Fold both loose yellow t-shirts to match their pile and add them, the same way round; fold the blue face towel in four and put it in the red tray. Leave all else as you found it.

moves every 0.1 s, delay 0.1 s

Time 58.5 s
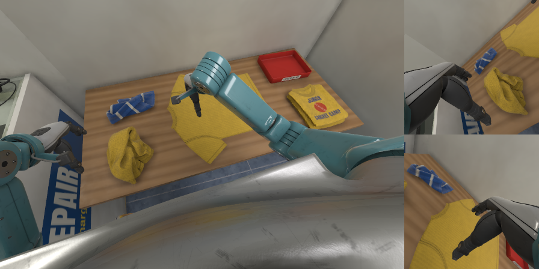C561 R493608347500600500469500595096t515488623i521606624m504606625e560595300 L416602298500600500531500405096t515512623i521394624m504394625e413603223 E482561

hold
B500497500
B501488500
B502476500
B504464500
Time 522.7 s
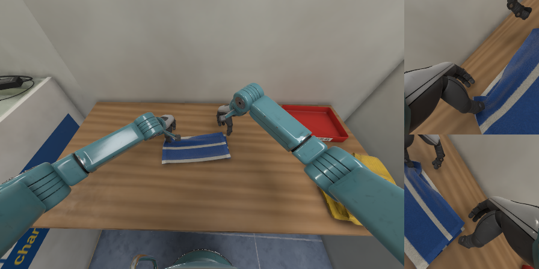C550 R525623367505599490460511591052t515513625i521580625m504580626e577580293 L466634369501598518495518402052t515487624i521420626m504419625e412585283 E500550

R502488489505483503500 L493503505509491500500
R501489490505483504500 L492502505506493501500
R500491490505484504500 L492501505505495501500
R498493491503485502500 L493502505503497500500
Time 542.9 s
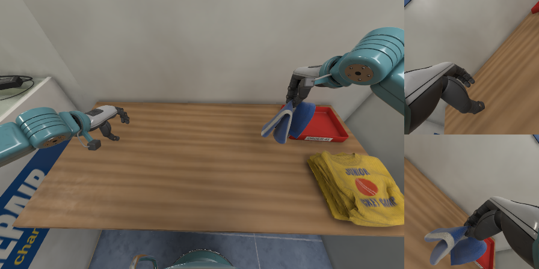C550 R568576353500600509499491600000t508534625i521547624m503551627e620553277 L430602347506597525475526407052t515487624i521420626m504419625e372557258 E500550

hold
hold
hold
hold
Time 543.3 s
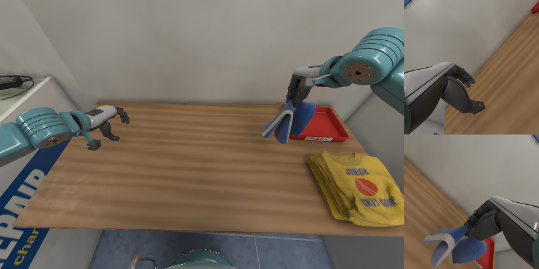C550 R569576353500600509499491600000t508534625i521547624m503551627e620553277 L430602347506597525475526407052t515487624i521420626m504419625e372557258 E500550

hold
hold
hold
hold
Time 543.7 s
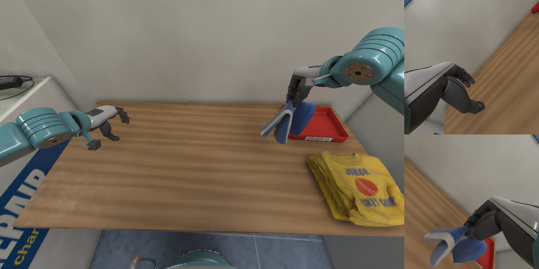C550 R569576353500600509499491600000t508534625i521547624m503551627e620553277 L430602347506597525475526407052t515487624i521420626m504419625e372557258 E500550

hold
hold
hold
hold
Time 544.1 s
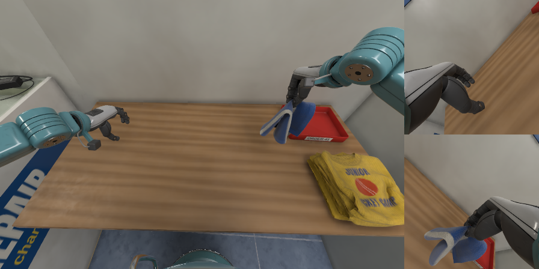C550 R569576353500600509499491600000t508534625i521547624m503551627e620553277 L430602347506597525475526407052t515487624i521420626m504419625e372557258 E500550

hold
hold
hold
hold
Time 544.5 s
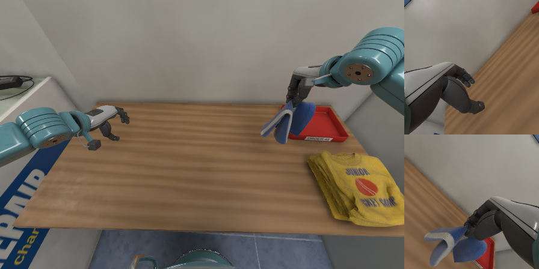C550 R569576353500600509499491600000t508534625i521547624m503551627e620553277 L430602347506597525475526407052t515487624i521420626m504419625e372557258 E500550

hold
hold
hold
hold
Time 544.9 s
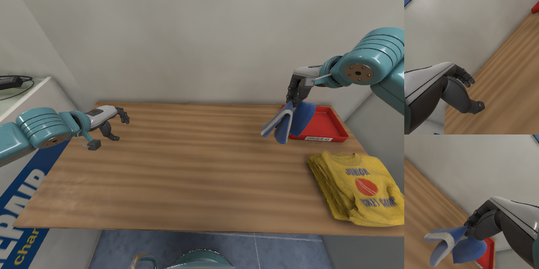C550 R569576353500600509499491600000t508534625i521547624m503551627e620553277 L430602347506597525475526407052t515487624i521420626m504419625e372557258 E500550

hold
hold
hold
hold
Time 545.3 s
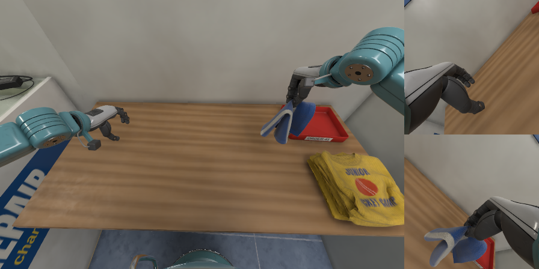C550 R569576353500600509499491600000t508534625i521547624m503551627e620553277 L430602347506597525475526407052t515487624i521420626m504419625e372557258 E500550

hold
B500498500
B500489500
B500476500
B500463500
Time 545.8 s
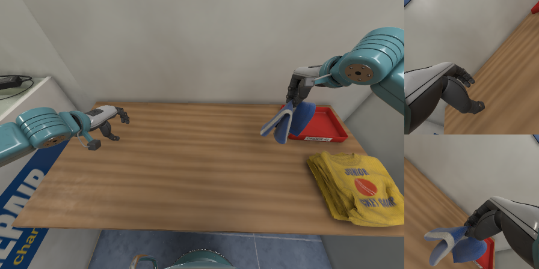C550 R569576353500600509499491600000t508534625i521547624m503551627e621553277 L430602347507597525475526407052t515487624i521420626m504419625e373557258 E500550

B500452500
B500444500
B500440500
B500438500
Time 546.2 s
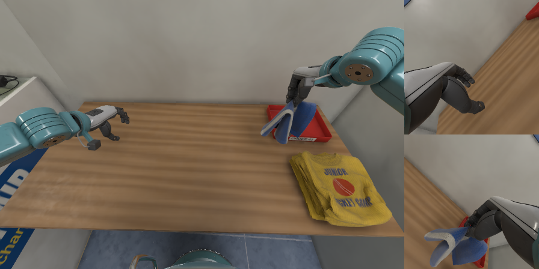C550 R569576353500600509500491600000t508534625i521547624m503551627e624553277 L430602347507597525475526407052t515487624i521420626m504419625e375557258 E500550

B500440500
B500445500
B500453500
B500464500
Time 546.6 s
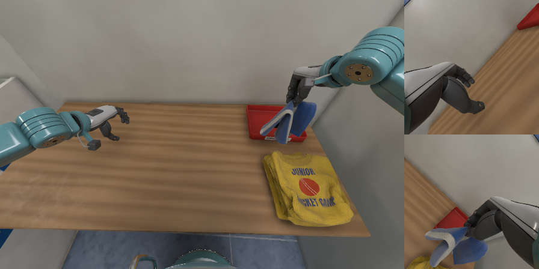C550 R568576353500600509499491600000t508534625i521547624m503551627e622553277 L430602347506597525475526407052t515487624i521420626m504419625e374557258 E500550

B500477500
B500490500
hold
hold
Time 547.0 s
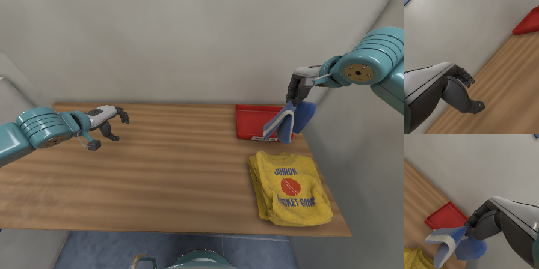C550 R568576353500600509499491600000t508534625i521547624m503551627e620553277 L430602347506597525475526407052t515487624i521420626m504419625e371557258 E500550

hold
hold
hold
hold
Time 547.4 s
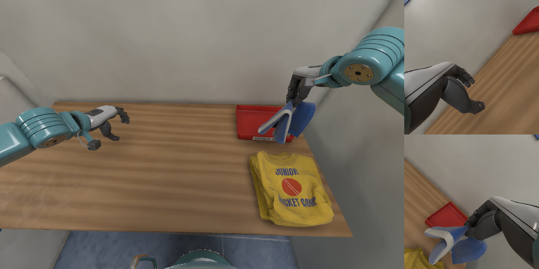C550 R569576353500600509500491600000t508534625i521547624m503551627e620553277 L430602347506597525475526407052t515487624i521420626m504419625e372557258 E500550

R500503502499505500500 L500499495
R501507504498510500500 L501498490499500500500
R500510505498513501500 L501498486498500500500
R500513506498515501500 L502498484497500500500
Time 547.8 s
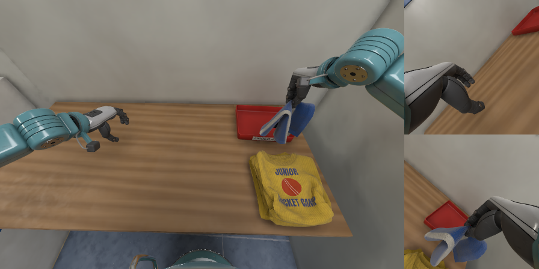C550 R569578354500600507509493599000t508534625i521547624m503551627e618554279 L430601344506597524475525406052t515487624i521420626m504419625e371556256 E500550

R500517505498516501500 L502497482498500501500
R501519505498517500500 L502496481498500501500
R500522504498515500500 L503495480497500501500
R500524503497513500500 L504495480
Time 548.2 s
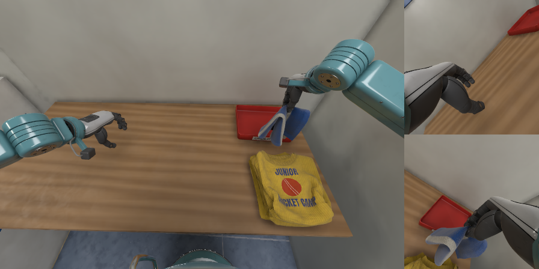C550 R569585356500600505532496595000t507534625i521546624m503551627e613558283 L431600337505598521475522406052t515487624i521420626m504419625e369552253 E500550

R500525502497511501500 L504495480498500500500
R500526501498509500500 L505495480498500500500
R500526500498508500500 L505496482498500501500
R500523500499507500500 L505496485498501501500
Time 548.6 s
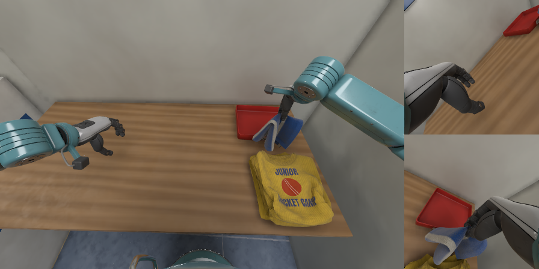C550 R569596356500600501546499589000t507534625i521546624m503551627e610563284 L433598328505598518475519405052t515487624i521420626m504419625e367549250 E500550

R500514501 L503498491
L501499497
R500500500
hold
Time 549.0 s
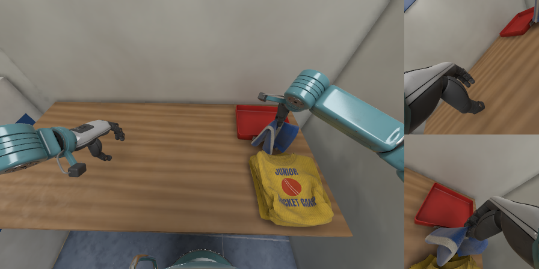C550 R569601357500600501550499587000t507534625i521546624m503551627e609565284 L434597325504598517474517405052t515487624i521420626m504419625e367548249 E500550

hold
hold
L499500500
R499499499
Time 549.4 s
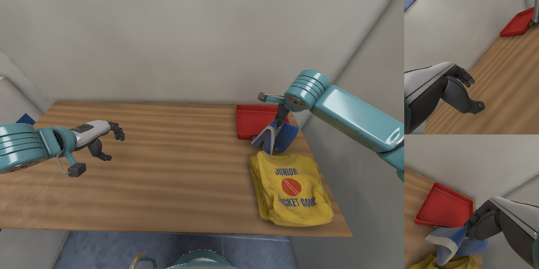C550 R569601357500600501550499587000t507534625i521546624m503551627e609565284 L434597325504598517474517405052t515487624i521420626m504419625e367548249 E500550

hold
hold
hold
hold
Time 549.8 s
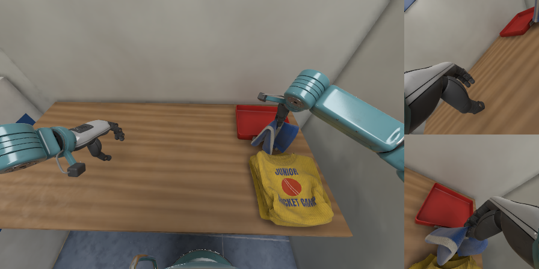C550 R569601356500600501550499587000t507534625i521546624m503551627e609565284 L434597325504598517474517405052t515487624i521420626m504419625e367548249 E500550

hold
hold
hold
hold
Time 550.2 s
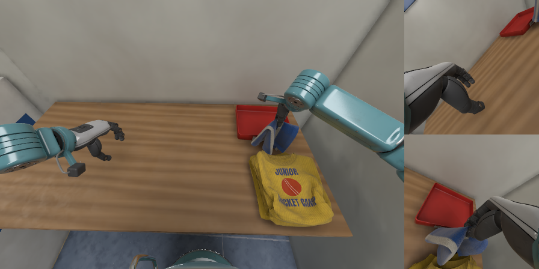C550 R569601356500600501550499587000t507534625i521546624m503551627e609565284 L434597325504598517474517405052t515487624i521420626m504419625e367548249 E500550

hold
R500502500
R500508499
R500515498e502502497
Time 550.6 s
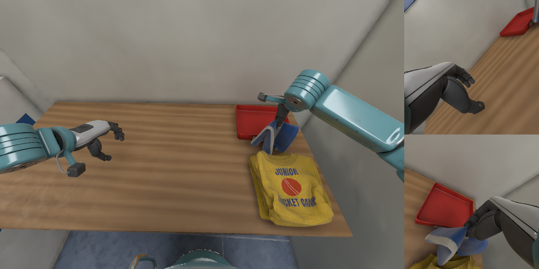C550 R569601356500600501550499587000t507534625i521546624m503551627e609565284 L434597325504598517474517405052t515487624i521420626m504419625e367548249 E500550

R500515499
R501512503
R500508512
R500506521
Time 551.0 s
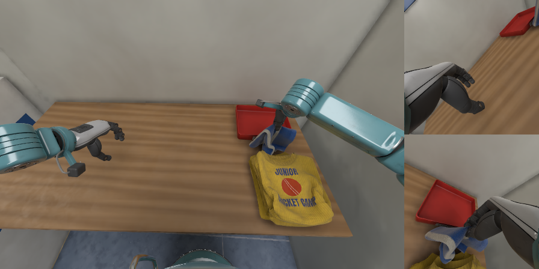C550 R569607357500600501550499587000t507534625i521546624m503551627e608566284 L434597325504598517474517405052t515487624i521420626m504419625e367548249 E500550

R501505528
R501505530
R501507528501500500500
R501510525503500500500
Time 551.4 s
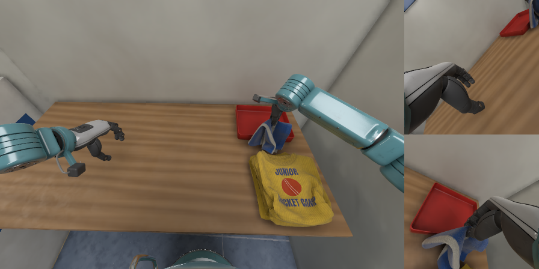C550 R569609368500600500550500587000t507534625i521546624m503551627e601567289 L434597325504598517474517405052t515487624i521420626m504419625e367548249 E500550

R501512523
R502513522503500500500
R502513522504500500500
R501514520505501500500
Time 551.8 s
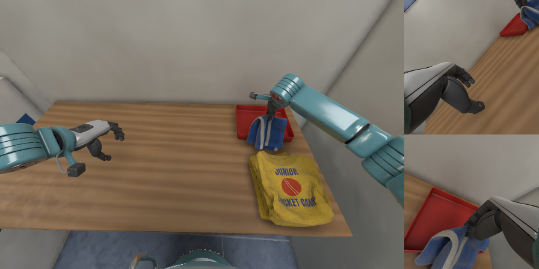C550 R570615378500600504549497587000t507534625i521546624m503551627e595568292 L434597325504598517474517405052t515487624i521420626m504419625e367548249 E500550

R501513518505501500500
R501513516505500500500
R501512514505500500500
R501511512504500500500
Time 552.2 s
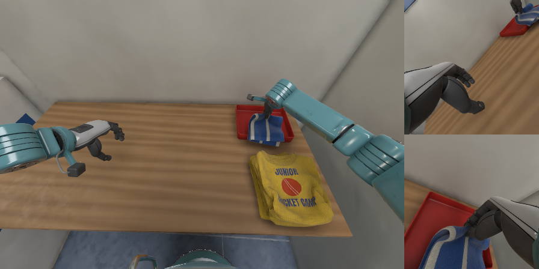C550 R570620386500599510550491586000t507534624i521546624m503552628e590570294 L434597325504598517474517405052t515487624i521420626m504419625e367548249 E500550

R501506507503500500500
hold
hold
hold
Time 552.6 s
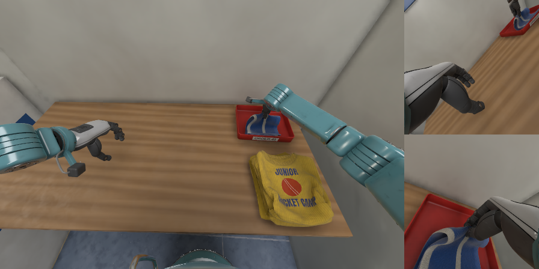C550 R571622389500599514550488586000t507534624i521546624m503552628e589570294 L434597325504598517474517405052t515487624i521420626m504419625e367548249 E500550

hold
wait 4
R500504505501500501500
R501508510502501501500
R501511513503501500500
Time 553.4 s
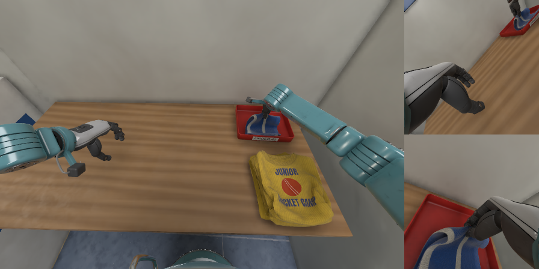C550 R571624390500599515550487586000t507534624i521546624m503552628e587571295 L434597325504598517474517405052t515487624i521420626m504419625e367548249 E500550

R502511514504501500500
R502512514505502500500
R501513514506502500500
R501512513506501500500
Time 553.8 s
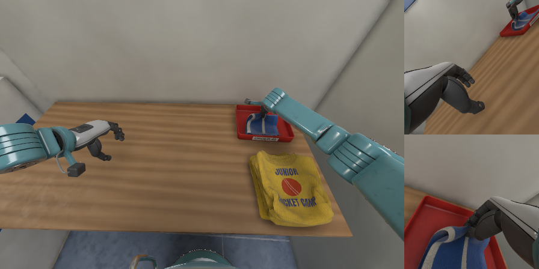C550 R572628396500598520552482584000t506534624i521546624m503552628e580571297 L434597325504598517474517405052t515487624i521420626m504419625e367548249 E500550

R501510510505501500500
R501506506
hold
hold
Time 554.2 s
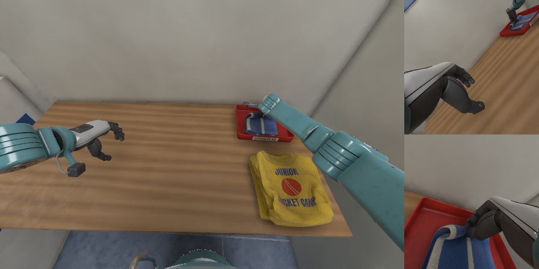C550 R572632400500597526553478582000t506534624i521546624m503552628e576572298 L434597325504598517474517405052t515487624i521420626m504419625e367548249 E500550

hold
hold
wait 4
R500502505501500501500
R501503508502500501500
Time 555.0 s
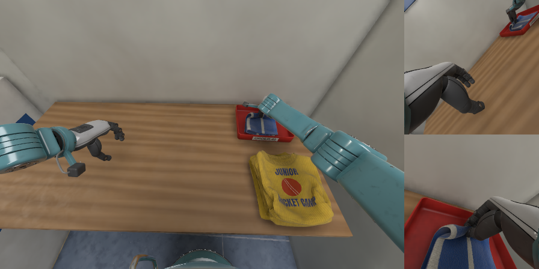C550 R572632400500597526553478582000t506534624i521546624m503552628e575571298 L434597325504598517474517405052t515487624i521420626m504419625e367548249 E500550

R500502506502500500500
hold
hold
R501499501t513539482
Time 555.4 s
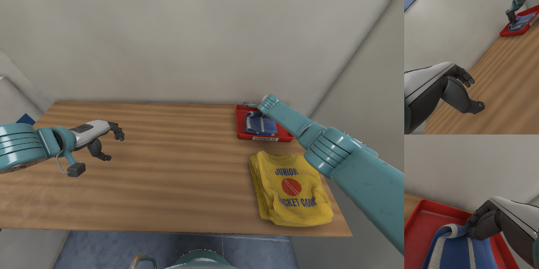C550 R572633402500596528552477582000t506534624i521546624m503552628e571570300 L434597325504598517474517405052t515487624i521420626m504419625e367548249 E500550

R501498501t511530488i498489494m502490493
R501498501t510509496i500508500m501505497
R501499501t509491500i500520502m501516498
R501499502t508486501i498524502m501514499
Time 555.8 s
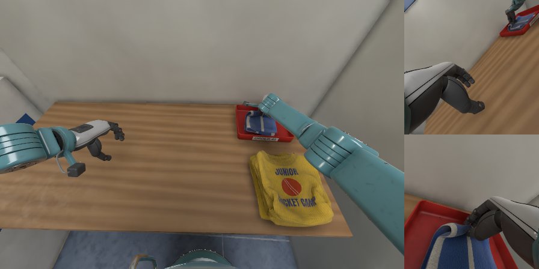C550 R572632403500596528553476582008t510535623i523555625m504560626e571570300 L434597325504598517474517405052t515487624i521420626m504419625e367548249 E500550

R500498502t507485501i498520500m501515499
R500498501t502492500i499510499m500507499
R501498501t500498500i499502500m500502500
R501498501t499501500i500498500m500499500
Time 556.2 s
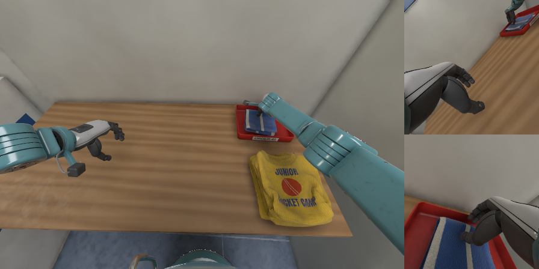C550 R573631403500596528553476582036t516521624i521573625m504572625e571569301 L434597325504598517474517405052t515487624i521420626m504419625e367548249 E500550

R500498501
R501498501
hold
R500499501
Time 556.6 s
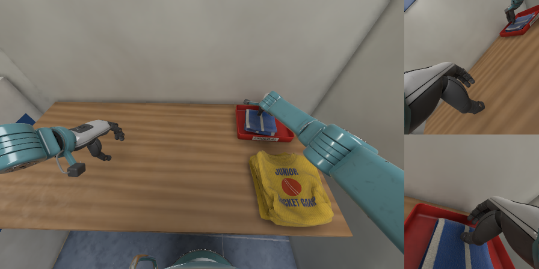C550 R573631404500596528553476582034t515522624i521571625m504571625e571569301 L434597325504598517474517405052t515487624i521420626m504419625e367548249 E500550

hold
hold
hold
hold
R500494500
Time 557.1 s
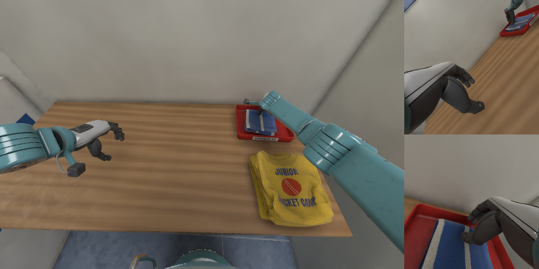C550 R573630404500596528553476582034t515522624i521571625m504571625e570568301 L434597325504598517474517405052t515487624i521420626m504419625e367548249 E500550

R500488499501499499500
R501485499502498499500
R501485499
R500485499501499500500e516496498
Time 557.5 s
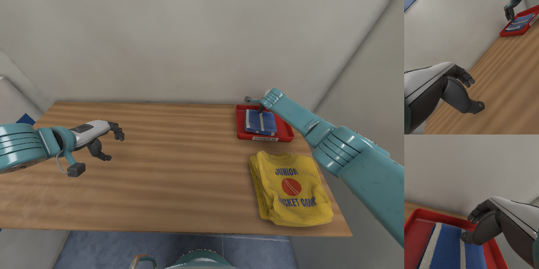C550 R573625404500596530551474582034t515522624i521571625m504571625e575569300 L434597325504598517474517405052t515487624i521420626m504419625e367548249 E500550

R499486499502498500500
R500491500
hold
hold
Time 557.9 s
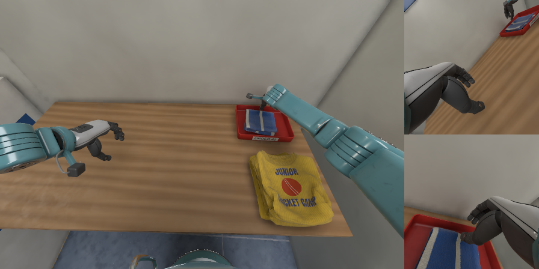C550 R573621403500595531550473583034t515522624i521571625m504571625e581568299 L434597325504598517474517405052t515487624i521420626m504419625e367548249 E500550

R499500500
hold
R500499499t500497500i500503500m500503500
R499491493498499499500t500491500i500509500m500509500
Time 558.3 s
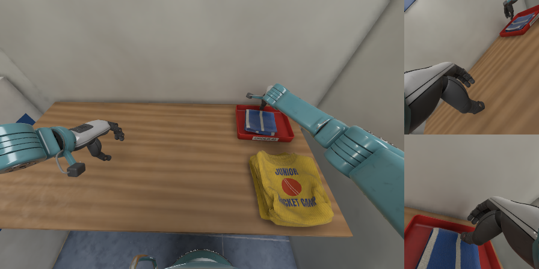C550 R573620403500595531550473583034t515522624i521571625m504572625e581568299 L434597325504598517474517405052t515487624i521420626m504419625e367548249 E500550

R497482486497497499500t500486500i500514500m500514500
R495476480497495499500t500483500i500516500m500516500
R495474476496495499500t500482500i500517500m500517500
R494473473495494499500t500482500i500517500m500517500
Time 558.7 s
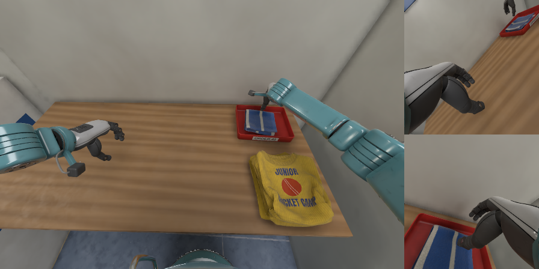C550 R571611396500596527544476586072t515504625i521591626m504591626e592567295 L434597325504598517474517405052t515487624i521420626m504419625e367548249 E500550

R493473471494494499500t500484499i500512500m500516500
R493473469494494498500i500508498
R492473468494493499500i500504499e522487491
R492475466493493499500e521485491
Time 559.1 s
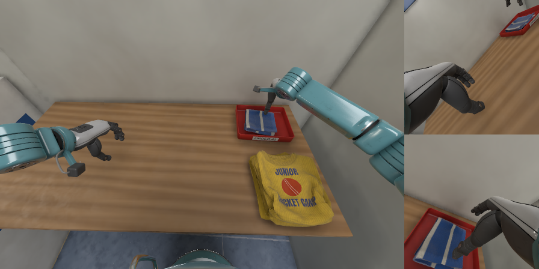C550 R568601384500598521537481591096t515488623i521602625m504606626e600565291 L434597325504598517474517405052t515487624i521420626m504419625e367548249 E500550

R492476465492493499500
R491478464492493499500
R491480464492493500500
R492482466493493500500
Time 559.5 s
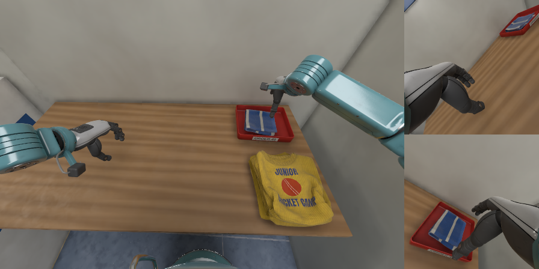C550 R564591367500600510526491596096t515488623i521606624m504606626e609559287 L434597325504598517474517405052t515487624i521420626m504419625e367548249 E500550

R493484468493494500500
R493487471493495500500
R493489475495495500500
R496494485497497499500
